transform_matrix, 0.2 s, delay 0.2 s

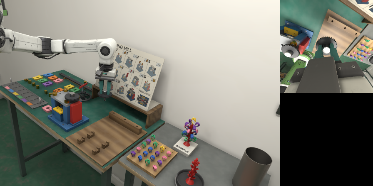R 798 -56 215, 1 0 -100, 68 -73 1, 26. Base. Camera 179 -851 741, 66 59 -46, 71 -70 12
matrix: 0.730 0.683 0.010 0.798 0.683 -0.730 0.000 -0.056 0.007 0.007 -1.000 0.215; gripper: 0.026
base: 0.000 0.000 0.000

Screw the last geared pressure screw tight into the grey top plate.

matrix: 0.300 0.954 0.007 0.742 0.954 -0.300 -0.003 0.030 0.000 0.008 -1.000 0.243; gripper: 0.000
